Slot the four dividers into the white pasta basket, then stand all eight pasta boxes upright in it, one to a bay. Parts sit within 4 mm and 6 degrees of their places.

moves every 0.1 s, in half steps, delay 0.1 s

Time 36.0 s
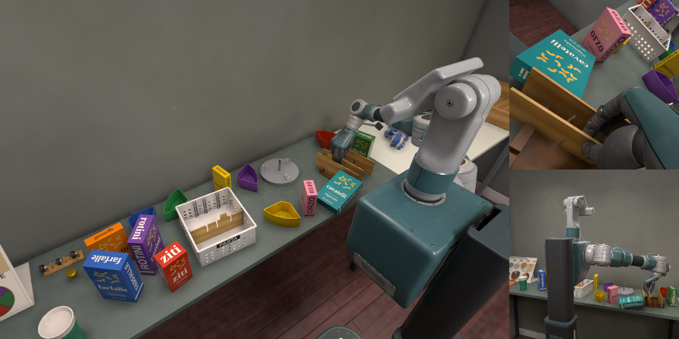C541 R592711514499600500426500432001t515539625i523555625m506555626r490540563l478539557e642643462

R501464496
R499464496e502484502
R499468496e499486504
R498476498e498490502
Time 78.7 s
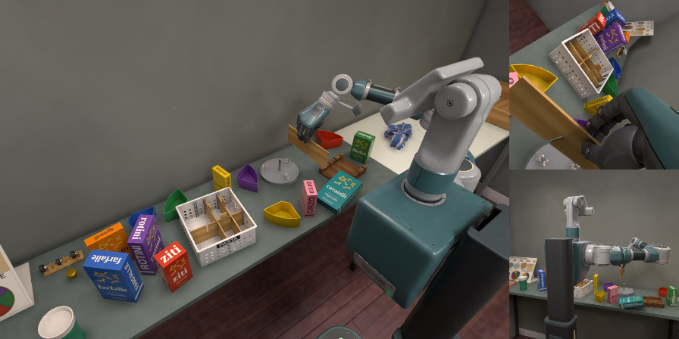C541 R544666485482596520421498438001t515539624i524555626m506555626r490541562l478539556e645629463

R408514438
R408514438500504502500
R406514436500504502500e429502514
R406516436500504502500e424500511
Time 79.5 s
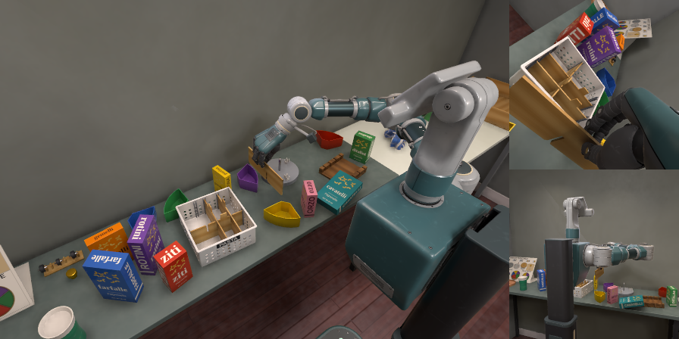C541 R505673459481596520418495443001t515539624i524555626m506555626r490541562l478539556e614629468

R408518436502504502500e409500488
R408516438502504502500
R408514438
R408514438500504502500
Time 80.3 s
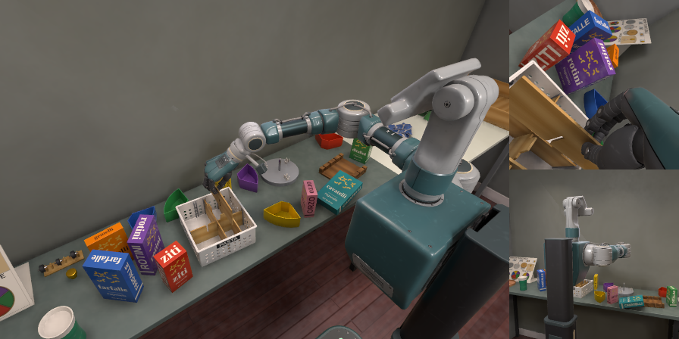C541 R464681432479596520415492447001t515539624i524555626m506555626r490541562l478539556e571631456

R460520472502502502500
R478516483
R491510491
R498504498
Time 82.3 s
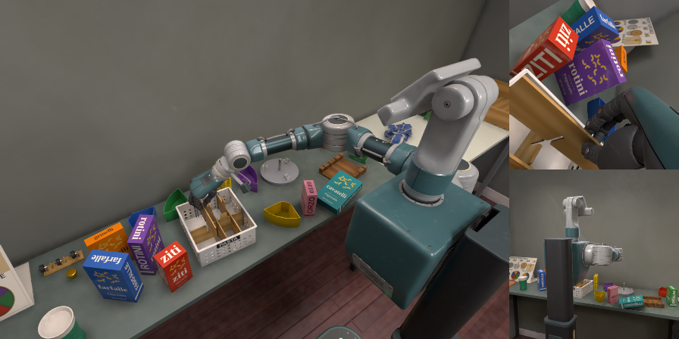C541 R456691427477596518415490448001t515539624i524555626m506555626r490541562l478539556e565638452

R502508498496500497500
R500510502494500497500
R497512504
R498512502496500497500
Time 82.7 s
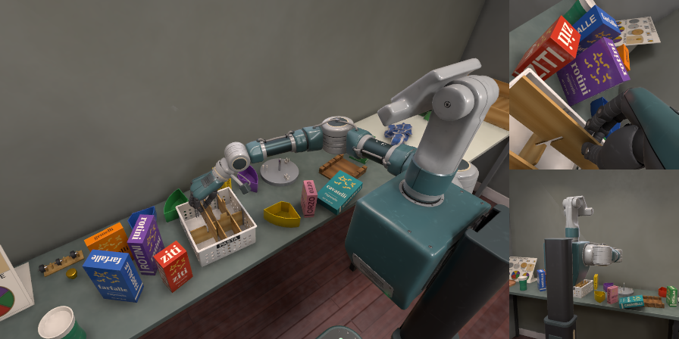C541 R456693427478596515415489448001t515539624i524555626m506555626r490541562l478539556e565640452

hold
R500502498
hold
hold
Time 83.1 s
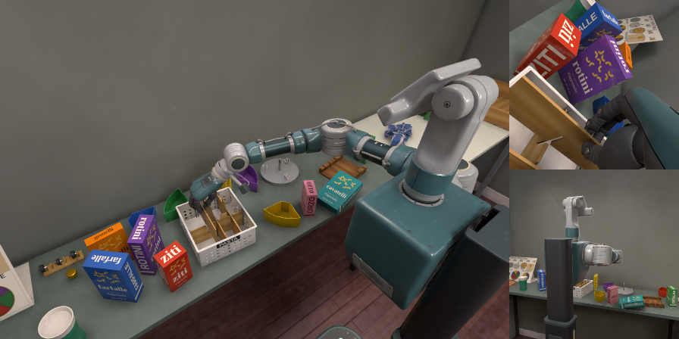C541 R455694427479597514415489448001t515539624i524555626m506555626r490541562l478539556e565641451

R500502498
R500504498
R501510496e498500498
R503516496502502502500
R502524498
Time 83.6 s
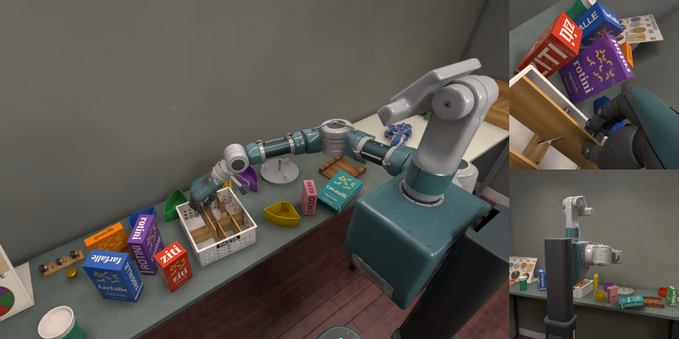C541 R455696427479597514415489448001t515539624i524555626m506555626r490541562l478539556e565641451

R502534498
R500540498
R501544496
R501542496
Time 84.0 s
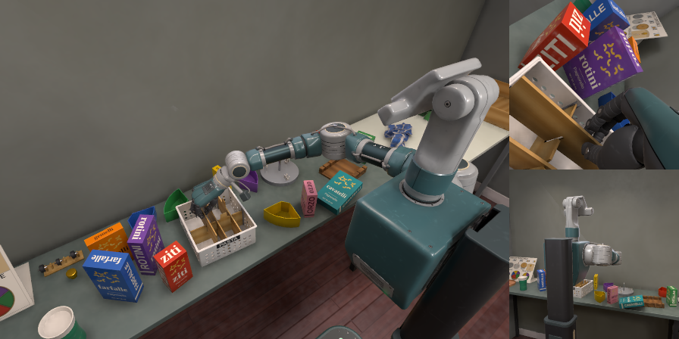C541 R455703428479597515415489449001t515539624i524555626m506555626r490541562l478539556e565645450

R500538498
R500528498
R502520498
R502512498
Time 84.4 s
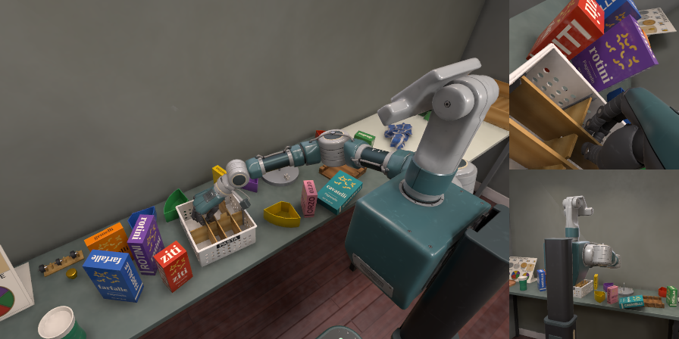C541 R455711427479597515415489449001t515539624i524555626m506555626r490541562l478539556e564650448

R502508498
hold
hold
R500502498t501502500m500498499r500500499l500501499
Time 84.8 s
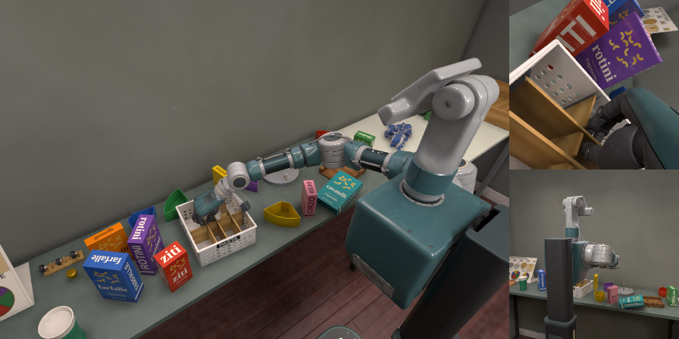C541 R455713427478597515415489449001t515539624i524555626m506555626r490541562l478539556e564651448

Rt500501500i500499500m500499500l500501500
Rt500499500i500501500m500501500r500500501l500499500
Rt500499500i500502500m500502500r500500501l500499501
Rt500498500i500503500m500503500
Rt500497500i500503500m500503500
Rt500496500i500505500m500504500r500500501
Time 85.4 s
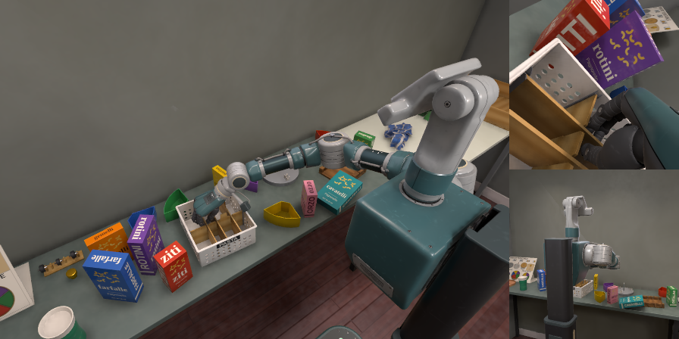C541 R455713428479597515415489449005t515537624i524557626m506557626r490541563l478539557e564651448

Ri500503500r500500502l501500502
hold
Rr500500502
Rr500499501l500500501
R500494498r500499501
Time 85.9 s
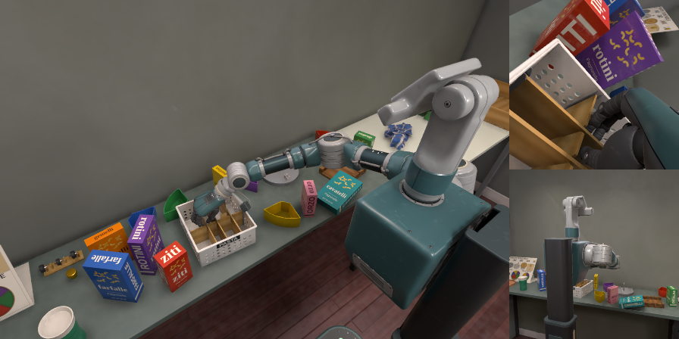C541 R455713427479597515415489449012t515534624i524561626m506561626r490541565l479539559e564651448

R500486498
R502476498e497480506
R503466496e499476508
R500458498
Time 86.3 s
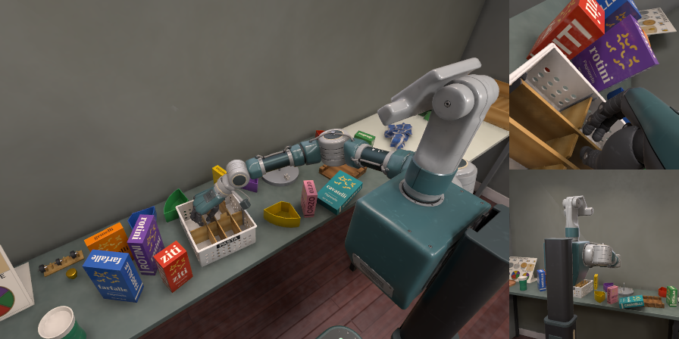C541 R455709428479597515415489449012t515533624i524561626m506561626r491540566l479539559e564649448

R501456496
R500462498
R501474496
R500486498
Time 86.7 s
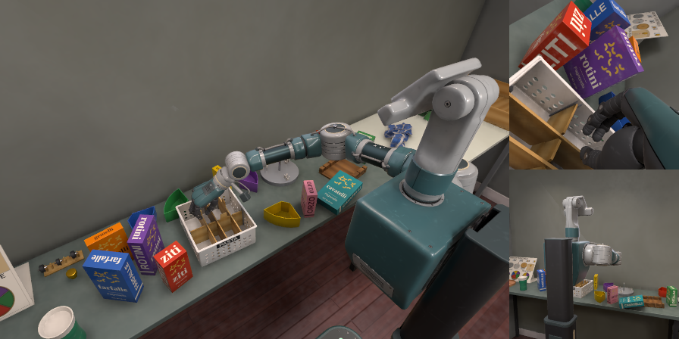C541 R455701427479597515415489449012t515533624i524561626m506561626r491540566l479539559e565644450

hold
hold
hold
R504496503t500495500i500505500m500505500
R504490513502498500500t500489500i500510500m500510500
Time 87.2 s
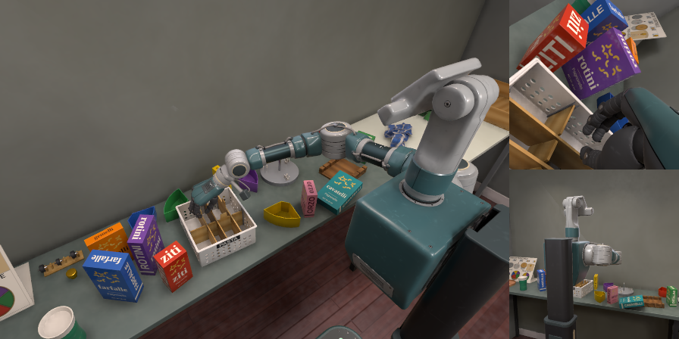C541 R455700428479597515415489449013t515533624i524561626m506561626r491540566l479539559e565644450

R508482529506496501500t500485500i500515500m500515500
R512480544508494503500t500486500i500513500m500513500
R516476559509492505500
R520472572512490504500
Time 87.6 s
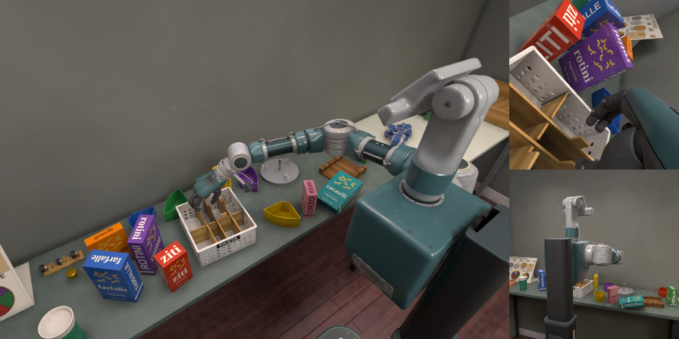C541 R457697435476596518417490445044t515517624i524577626m506577626r491540566l479539559e567642452

R522472582514490504500e526490518
R520474586515490506500e524492516
R519480588516490504500e521498511
R522486586516490504500e519506509
